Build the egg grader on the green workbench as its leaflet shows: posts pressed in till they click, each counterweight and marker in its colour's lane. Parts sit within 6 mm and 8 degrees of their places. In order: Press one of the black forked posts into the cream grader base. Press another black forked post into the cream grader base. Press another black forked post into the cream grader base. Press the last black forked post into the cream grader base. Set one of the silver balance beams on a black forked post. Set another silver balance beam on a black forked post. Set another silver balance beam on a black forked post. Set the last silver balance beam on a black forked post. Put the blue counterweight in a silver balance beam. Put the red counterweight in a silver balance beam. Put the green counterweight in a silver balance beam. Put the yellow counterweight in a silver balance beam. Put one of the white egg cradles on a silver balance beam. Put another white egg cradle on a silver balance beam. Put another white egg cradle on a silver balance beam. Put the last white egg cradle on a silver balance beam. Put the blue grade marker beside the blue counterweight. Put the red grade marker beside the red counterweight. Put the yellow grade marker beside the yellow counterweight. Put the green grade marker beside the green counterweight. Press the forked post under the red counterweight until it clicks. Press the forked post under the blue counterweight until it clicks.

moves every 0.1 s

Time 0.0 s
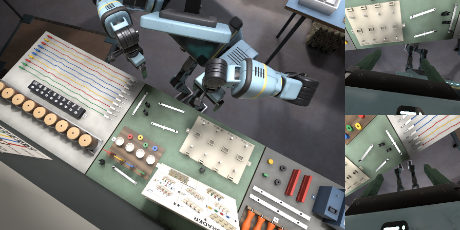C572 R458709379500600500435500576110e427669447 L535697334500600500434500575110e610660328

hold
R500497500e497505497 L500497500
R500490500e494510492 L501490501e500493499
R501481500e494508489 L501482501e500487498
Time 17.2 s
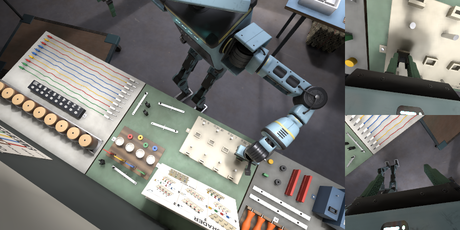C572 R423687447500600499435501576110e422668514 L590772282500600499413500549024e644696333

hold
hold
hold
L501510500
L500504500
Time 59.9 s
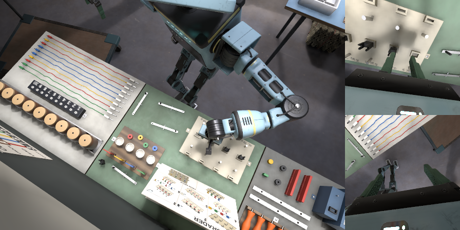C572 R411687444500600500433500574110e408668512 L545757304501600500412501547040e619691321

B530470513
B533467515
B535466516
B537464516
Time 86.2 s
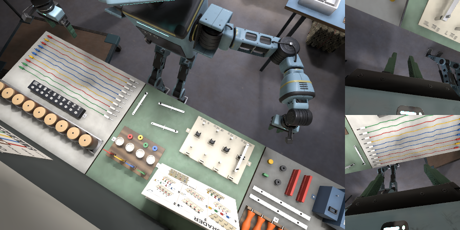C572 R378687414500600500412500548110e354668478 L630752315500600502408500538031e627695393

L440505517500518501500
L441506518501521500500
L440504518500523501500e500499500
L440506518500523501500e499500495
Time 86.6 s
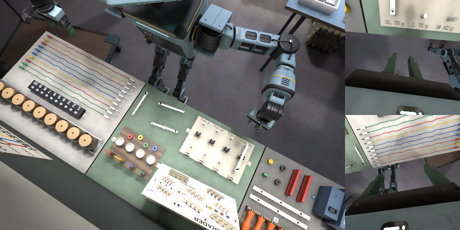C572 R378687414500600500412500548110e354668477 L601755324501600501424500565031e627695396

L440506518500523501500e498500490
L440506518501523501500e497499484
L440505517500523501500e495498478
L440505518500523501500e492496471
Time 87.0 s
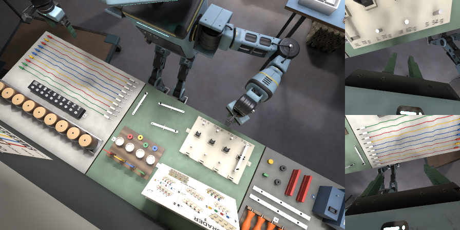C572 R378687414500600500412500548110e354668477 L575757332501600501451500587031e626694389

L439505518500523501500e488495463
L440506518500523500500e482495457
L441506518501523500500
L441505517501523501500
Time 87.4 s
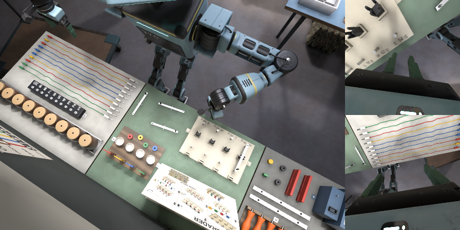C572 R378687414500600500412500548110e354668477 L553759339501600500479500598031e618692370

L440506518500522501500
L441506518500522501500
L440506519500522500500e446497445
L440507518500519500500e438498449
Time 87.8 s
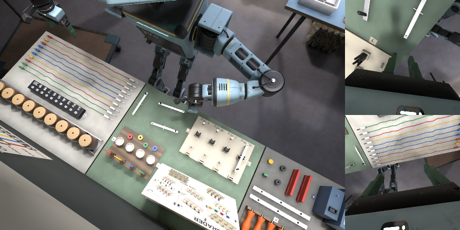C572 R378687414500600500412500548110e354668477 L524762348501600500517500599031e599691346

L441507518500516500500e434499456
L445508517500511501500e435503467
L450508516500507501500e440505476
L462508512e455505485
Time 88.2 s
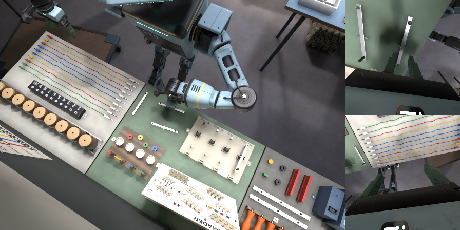C572 R378687414500600500412500548110e354668477 L503765354501600500533500594031e570692331

L475508508
L488505504
L496502501
hold
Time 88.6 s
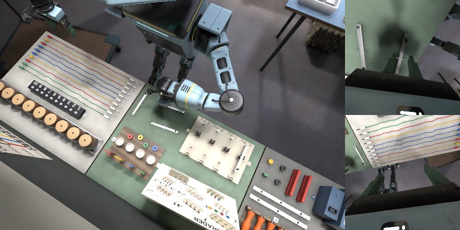C572 R378687414500600500412500548110e354668477 L493768357501600500535500594031e561693328

hold
L501508499
L501517499
L501520499500501500500
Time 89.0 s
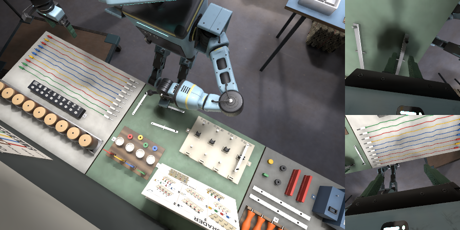C572 R378687414500600500412500548110e354668477 L493770357501600500535500594031e561695328

L501519500
L500515500
L500510500
L500505500
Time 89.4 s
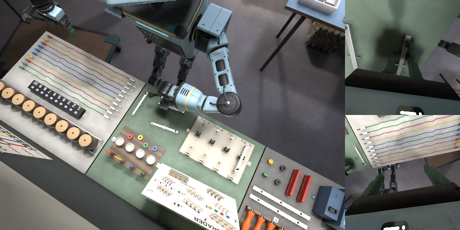C572 R378687414500600500412500548110e354668477 L493778357501600500536500593031e561699329

L500503500500500500469
hold
hold
hold
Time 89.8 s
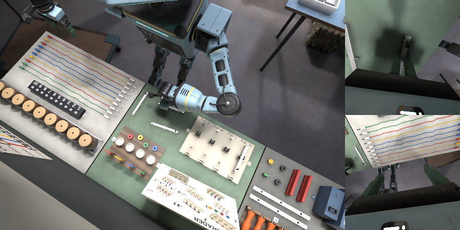C572 R378687414500600500412500548110e354668477 L493779357501600500536500593011e561700329

L501498499
L504489496
L508479492500498500500
L520474482500494500500
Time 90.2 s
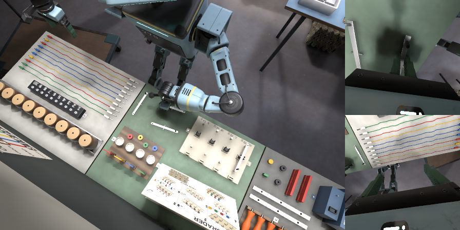C572 R378687414500600500412500548110e354668477 L495774355501600500535500594011e564697329

L533474470500490500500e546479513
L540478463500482500500
L542482460500475500500
L543485460500472499500
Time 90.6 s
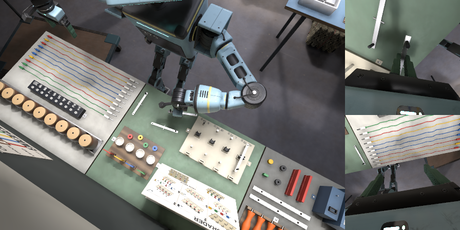C572 R378687414500600500412500548110e354668477 L511764340500600500510500600011e586691337

L544486459500471499500
L544489460500470500500
L544490459500470500500
L544490459500471500500e522496520
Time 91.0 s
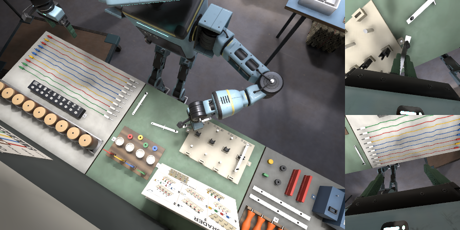C572 R378687414500600500412501548110e354668477 L530759323500600501465499594011e601690348

L544491459500471499500
L544492459500471499500
L544494459500471499500
L544494459499473500500
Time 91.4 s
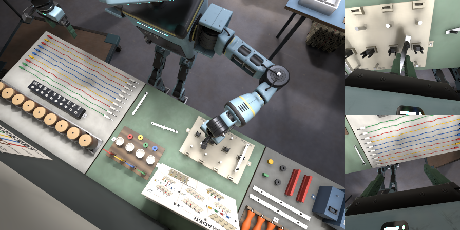C572 R378687414500600500412501548110e354668478 L549756305500600501429499570011e607689354

L543497460499477500500
L539501464499485499500
L533506470500492499500
L521511480
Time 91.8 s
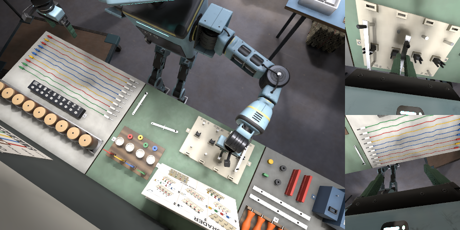C572 R378687414500600500412500548110e354668478 L566756289500600501413499550011e606690353

L510515490
L503510496
hold
L499500500
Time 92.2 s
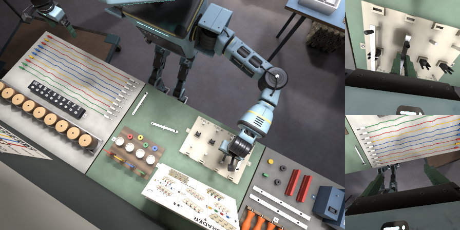C572 R378687414500600500412500548110e354668478 L569760287500600501413500550011e605691352

hold
hold
L500500500
L500502500
L500505500500499500500
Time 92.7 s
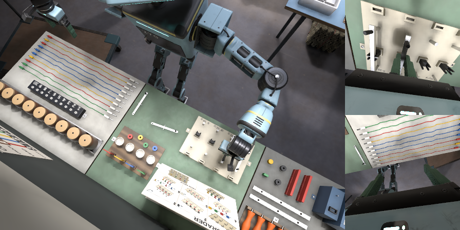C572 R378687414500600500412500548110e354668477 L568761287500600501413500550011e605691352

L500507501
L500508501
L500509500
L500508500e499498499
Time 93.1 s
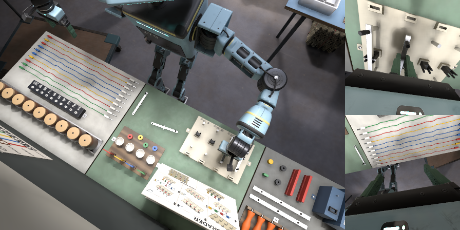C572 R378687414500600500412500548110e354668477 L568765287500600501413500549011e605691352

L500506500
L499503500
L500503500
L500502500
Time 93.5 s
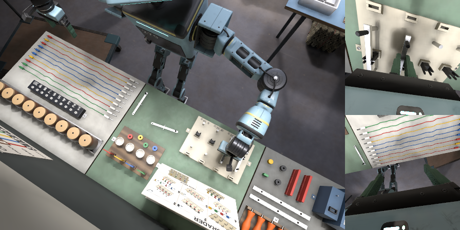C572 R378687414500600500412500548110e354668477 L568766287501600501413500549011e604691351

hold
hold
L500502500500500500517
hold
hold
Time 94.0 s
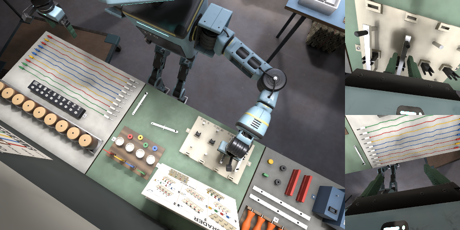C572 R378687414500600500412500548110e354668477 L568766287501600501413500549028e604691351

hold
L499494501
L496484502
L484479507500503500500
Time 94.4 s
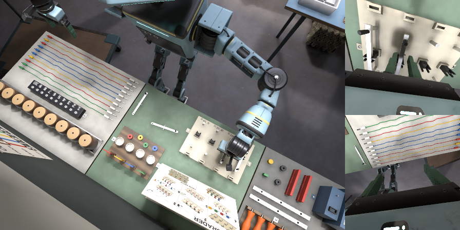C572 R378687414500600500412500548110e354668478 L567762287501600501413500550028e605690352

L468480515500507500500
L454485521500514500503
L446491525500523500500
L444497526500529500500e484495485
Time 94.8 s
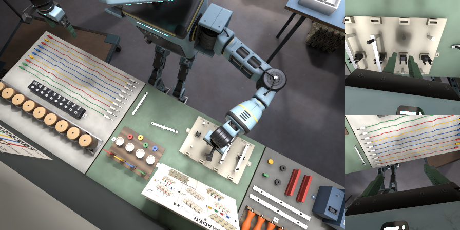C572 R378687414500600500412500548110e354668477 L547756297501600500429500571031e603689350

L443500527500533500500e481494483
L443501527500533500500e477496481
L444503527501533500500e472499479
L442504526501533501500e465499477
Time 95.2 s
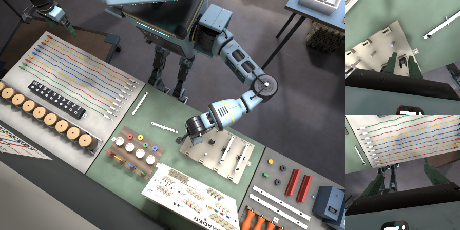C572 R378687414500600500412500548110e354668477 L522757309501600500472500596031e593688341

L443506527501533500500e461499477
L444506526500532500500e459500479
L444508527500532500500e455502480
L446509526500527501500e453503483
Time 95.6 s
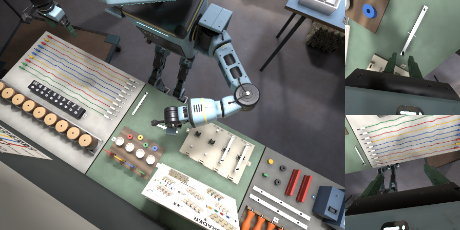C572 R378687414500600500412500548110e354668477 L498760320502600500520500598031e574688332

L450513524500519501500e455506487
L459514518500511501500e461507491
L473517513
L486514507500501500500
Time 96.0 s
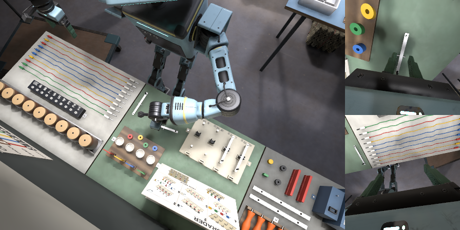C572 R378687414500600500412500548110e354668477 L483767327501600500534499594031e557691328

hold
hold
L500500500
hold
